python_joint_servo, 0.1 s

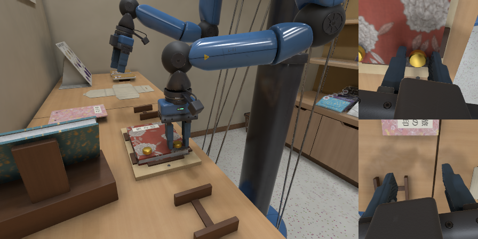R joints -3 -4 116 3 -94 -24, 468 -184 196, 30 6 -95, 45 -89 8, 66. L joints -6 -24 107 0 -84 -76, 279 193 47, 0 0 -100, -99 -13 0, 34. Torso joints 845. Base. Camera 348 662 323, -14 -90 -40, -99 16 0
right.servo_j([-0.055, -0.066, 2.017, 0.045, -1.642, -0.415])
right.gripper.move(0.066)
left.servo_j([-0.108, -0.414, 1.874, 0.005, -1.458, -1.331])
left.gripper.move(0.034)
torso.move(0.845)
base.move(0.000, 0.000, 0.000)

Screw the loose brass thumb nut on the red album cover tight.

left.servo_j([-0.105, -0.410, 1.870, 0.007, -1.464, -0.837])
